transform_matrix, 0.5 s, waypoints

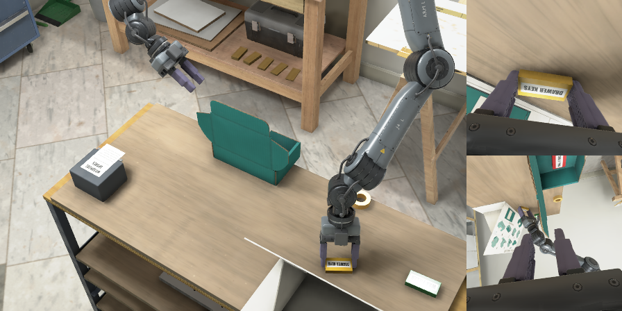R 366 -146 303, -4 82 -57, -100 -4 2, 30. L 491 402 36, 29 19 -94, -53 85 0, 69. Base. Camera 1332 778 1380, -53 -45 -72, -59 80 -6
right matrix: 0.004 -0.999 -0.041 0.366 -0.569 -0.036 0.821 -0.146 -0.822 0.020 -0.569 0.303; gripper: 0.030
left matrix: -0.796 -0.531 0.291 0.491 -0.498 0.847 0.185 0.402 -0.345 0.002 -0.939 0.036; gripper: 0.069
base: 0.000 0.000 0.000

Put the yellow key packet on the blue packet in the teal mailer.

left matrix: -0.796 -0.531 0.291 0.490 -0.498 0.847 0.185 0.402 -0.345 0.002 -0.939 0.079; gripper: 0.066
